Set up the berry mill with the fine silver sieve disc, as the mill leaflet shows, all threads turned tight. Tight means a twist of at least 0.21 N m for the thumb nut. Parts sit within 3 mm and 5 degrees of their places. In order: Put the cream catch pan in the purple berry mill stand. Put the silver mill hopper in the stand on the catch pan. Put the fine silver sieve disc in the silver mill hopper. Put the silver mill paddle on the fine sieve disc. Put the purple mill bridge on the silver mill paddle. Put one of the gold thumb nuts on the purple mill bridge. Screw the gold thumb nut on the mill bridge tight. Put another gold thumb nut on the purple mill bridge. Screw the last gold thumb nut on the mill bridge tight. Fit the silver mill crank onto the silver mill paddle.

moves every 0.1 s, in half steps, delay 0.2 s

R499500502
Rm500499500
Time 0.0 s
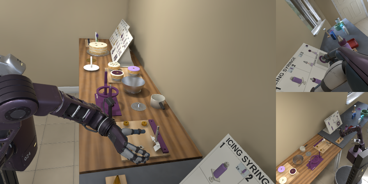C529 R513616371597522511509511401080t513490603i518589604m503590605r489590602l476588586e433570349

Ri498500500m500484499r500491501l500498501
Ri496500500m500463488r500464495l502480506
Ri496500500m501453468r502446473l505455497
Ri497500500m502465463r502457456l506449473
Rl503468461
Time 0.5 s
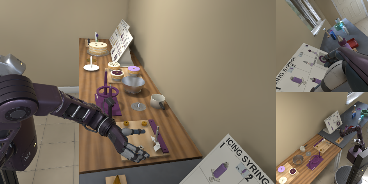C529 R513616371597522511509511401073t513490603i515589604m503562599r489565601l478575591e433570349

Rl502490471
Rm500499494l501499488
Rr500500496l501500495
R499496502m500500497r500500498l500500498
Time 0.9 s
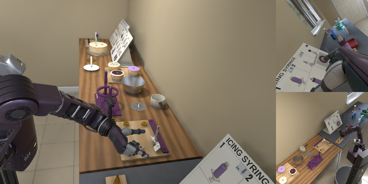C529 R513616371597522511509511401060t513489603i513589604m505537567r491533560l482533555e433570349

R499488502r500500498l500500498e500490500
R499478502r500500499l500500499e500478500
R498470504e502470501
R498464504e500464500
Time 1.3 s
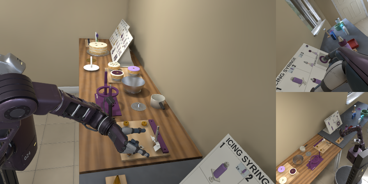C529 R513615371597522511509511401060t513489603i513589604m505537563r491533557l482532551e433569349

R499454502r500501499e498460499
R499448502e495456497
R499450502e496456498
R499456502e500458500
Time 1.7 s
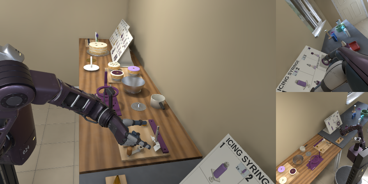C529 R513607371597522511509511401060t513489603i513589604m505537563r491533556l482533551e433561349

R499460502e500458500
R499460502e500458500
R499458502e500458500
R499458502e502458501
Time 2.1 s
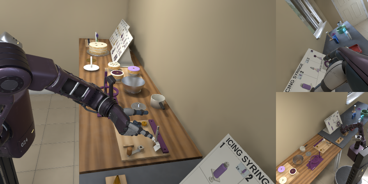C529 R513596371597522511509511401060t513489603i513589604m505537563r491534555l482533550e432552349

R498458504e500458500
R498460504e500460500
R499458502e498460499
R499458502e500460500
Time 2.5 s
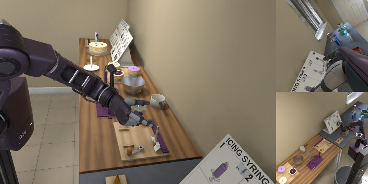C529 R513587371597522511509511401060t513489603i513589604m505537563r491534555l482533550e432543349

R499458502e500460500
R499460502e502460501
R499460502e502458501
R498458504e500458500
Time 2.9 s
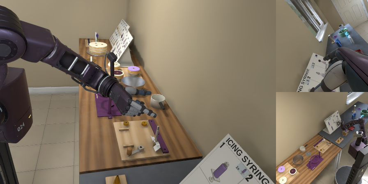C529 R513578371597522511509511401060t513489603i513589604m505537563r491534555l482533550e432534349

R498458504e500458500
R499458502e500458500
R499458502e500458500
R499458502e500458500
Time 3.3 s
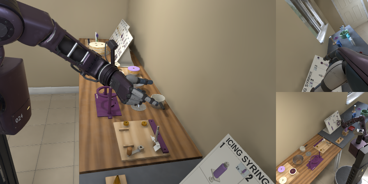C529 R513569371597522511509511401060t513489603i513589604m505537563r491534555l482533550e432525349

R498458504e500458500
R498462504e504460502
R499470502e507462504
R499482502e505476503
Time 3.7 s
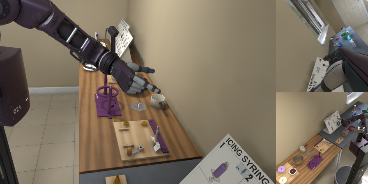C529 R513560371597522511509511401060t513489603i513589604m505537563r491534555l482533550e432516349

Re502490501
hold
hold
B500501501
B502503507
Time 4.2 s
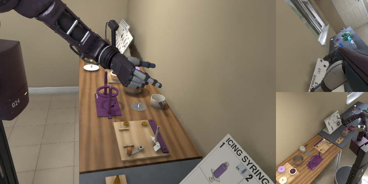C529 R513557371597522511509511401060t513489603i513589604m505537563r491534555l482533550e433510349

B504507516
R502498505 B506511525
B507516534
B509520543
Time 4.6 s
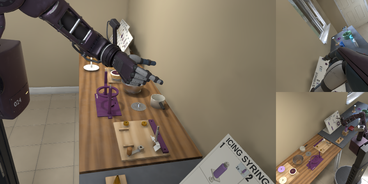C529 R514557375597522513511511401060t513489603i513589604m505537563r491534555l482533550e435510352

B511523551
B512526558
B513530564
B514532569
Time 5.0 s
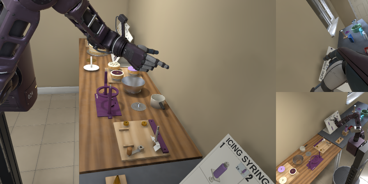C529 R521557405594522527525511404060t513489603i513589604m505537563r491534555l482533550e444510368

B515534574
B516536578
B516537580
B516537580
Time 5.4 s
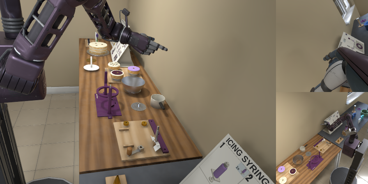C529 R523557444587522544543511410060t513489603i513589604m505537563r491534555l482533550e455510396

B516537581
B516536579
B516535577
B515534574
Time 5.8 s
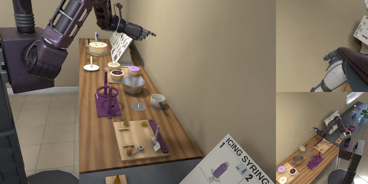C529 R514557495574522564563511423060t513489603i513589604m505537563r491534555l482533550e460510432

B514533570
B513530564
B512527558
B511522550
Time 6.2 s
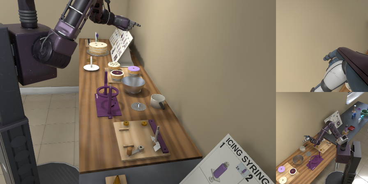C529 R493557543555522580580511441060t513489603i513589604m505537563r491534555l482533550e457510464

B509519543
B508516535
B506512525
B504507516
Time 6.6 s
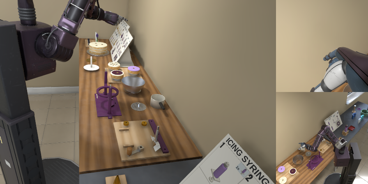C529 R476557566544522587587511453060t513489603i513589604m505537563r491534555l482533550e450510487

hold
hold
hold
hold
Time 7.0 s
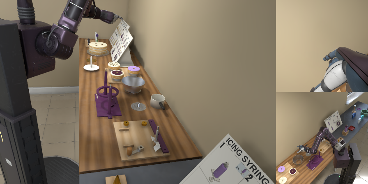C529 R469557575540522589590511457060t513489603i513589604m505537563r491534555l482533550e447510494

hold
E499500
E488500
E464499
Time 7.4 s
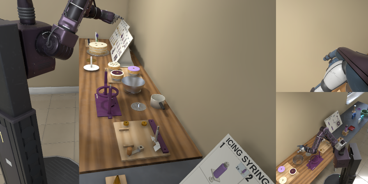C529 R469557574540522589590511457060t513489603i513589604m505537563r491534555l482533550e447510494

E434499
E402498
E376497
E356497
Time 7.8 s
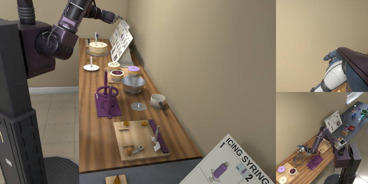C529 R469557574540522589590511457060t513489603i513589604m505537563r491534555l482533550e447510494

E345497
E343497
E351497
E368497
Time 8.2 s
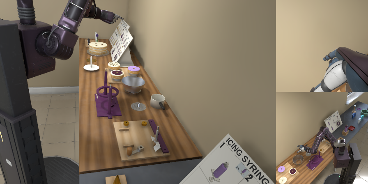C529 R469557574540522589590511457060t513489603i513589604m505537563r491534555l482533550e447510494

E393498
E424499
hold
hold
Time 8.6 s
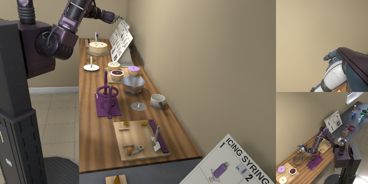C529 R469557574540522589590511457060t513489603i513589604m505537563r491534555l482533550e447510494

hold
hold
hold
hold
hold
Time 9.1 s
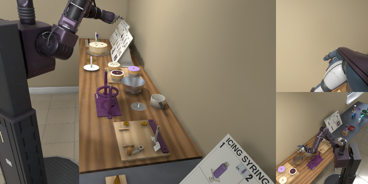C529 R469557574540522589590511457060t513489603i513589604m505537563r491534555l482533550e447510494

R502512500501504510500t500508501i500493501
R508524498503508522500t500512501i500489501
R512532497504512528500t500513501i500485501
R516536497506514532500t500512500i500487500
R514538497506514534500t500512500i500488500
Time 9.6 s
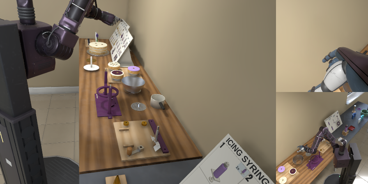C529 R470559574540524588587518455050t513496604i513582605m505537563r491534555l482533550e449511494

R512538497506514534500t500507500i500495500l500500499
R510538495506516534500t501520497i501481497m500500498r500500498l500500498
R508538494506516534500t500503500i500495500m500500499r500499500l500500499
R506538494506516534500t501519496i502481496m500500498r500500499l500500499
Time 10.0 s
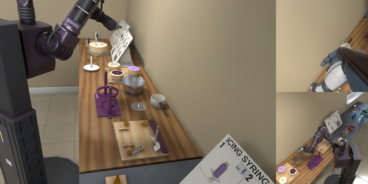C529 R475569573543532585572544447028t513511605i513567605m505537563r491534555l482533550e457515495

R506538494506518532500t499493501i499508501m500500501r500500501l500500501e524516501
R504538494506518532500e522516501
R502536494506518532500
R502536494506520532500
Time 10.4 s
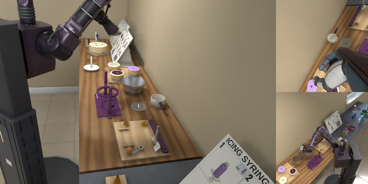C529 R477577571545538581554560442008t513524603i514553604m505536561r492534554l482533549e463519495

R500534494506520532500
R498536494506520532500
R498534494506520530500
R496532494504522530500
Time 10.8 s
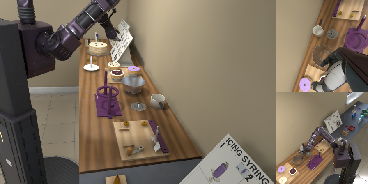C529 R478586570546546576525575439025t512513605i513565605m505536562r492534555l482533550e468524495

R496530494504522530500
R496530496506522530500
R496530494506522530500
R494528494504524528500
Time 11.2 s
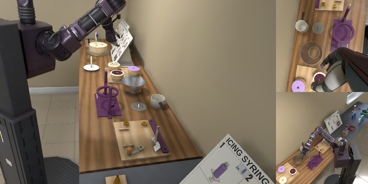C529 R478594568547554570497580440026t512512605i513565605m505536562r492534555l482533550e473529495

R494526496504524528500
R494526498504524528500e526534493
R496524496504524528500e529538492
R496524496502526528500
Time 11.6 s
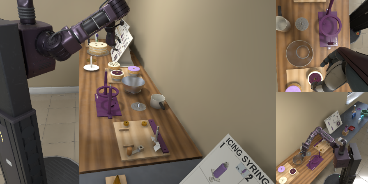C529 R477600567546561564469579447026t512512605i513565605m505536562r492534555l482533550e478534494

R494522496502526528500
R494522496504526528500
R496520498505526526500
R498520498503526526500
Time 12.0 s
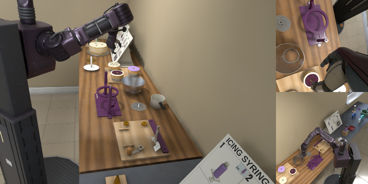C529 R476606566544570557443570457026t512512605i513565605m505536562r492534555l482533550e483541492

R498520498503526526500
R498518498503526526500
R498516498503528526500
R498516498503528526500
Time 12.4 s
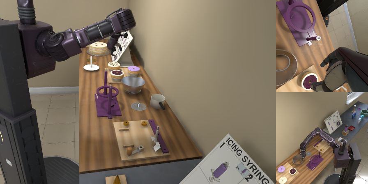C529 R476611566540577550423558472026t512512605i513565605m505536562r492534555l482533550e486546490

R500516500503528526500
R502516500501528524500
R504514498501528522500
R502508498501516514500
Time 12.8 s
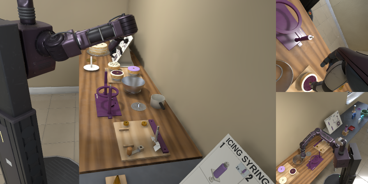C529 R477614565534584543409541491026t512512605i513565605m505536562r492534555l482533550e489551488

R498502500
R496498500500500500500
hold
R498500500500502502500
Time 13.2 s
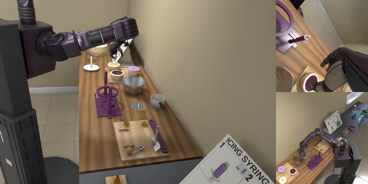C529 R477616565530586540406533500026t512512605i513565605m505536562r492534555l482533550e491554486

R500506500499512510500
R504510500501524518500
R508514498501530524500
R508514498501530524500
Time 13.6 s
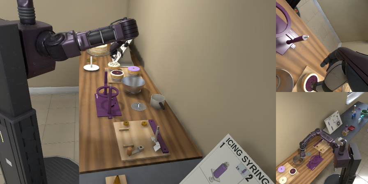C529 R477617565529588538404528506026t512512605i513565605m505536562r492534555l482533550e491555486

R510512499499530524500
R512514499499530524500
R512514499501530522500
R514512499501530522500
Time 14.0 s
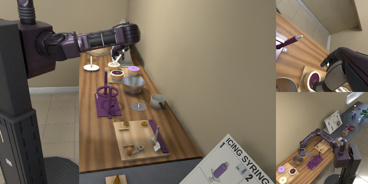C529 R480620565520593532405511529026t512512605i513565605m505536562r492534555l482533550e493560483

R516512497499530522500
R518514497499530522500
R520514497499532522500
R522512495499532522500
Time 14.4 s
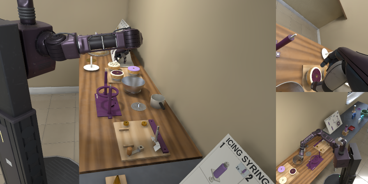C529 R483623564512595529412497547026t512512605i513565605m505536562r492534555l482533550e495564480

R522514493499530522500
R522514495499530522500
R524514493499532520500
R527514491499532520500
